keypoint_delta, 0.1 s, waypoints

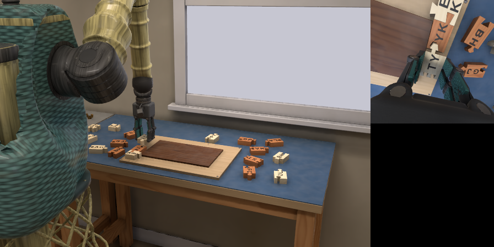R -179 610 1617, 0 100 0, -92 0 40, 43. Base. Camera 678, 0 33 95, 100 1 0

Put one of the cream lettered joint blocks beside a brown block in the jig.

R501507500492499504510500496 B500500500
